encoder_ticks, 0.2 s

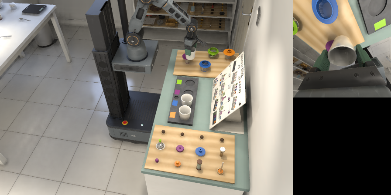R joints -2 14 119 0 47 23, 442 11 170, 0 0 -100, -36 -93 0, 71. Torso joints 480. Base. Camera 541 -1440 1268, -20 65 -73, 97 22 -8
2030,2205,3401,2047,2585,2309,71,480,0,0,2048

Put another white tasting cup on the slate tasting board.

2121,2231,3391,2047,2569,2270,66,480,0,0,2048
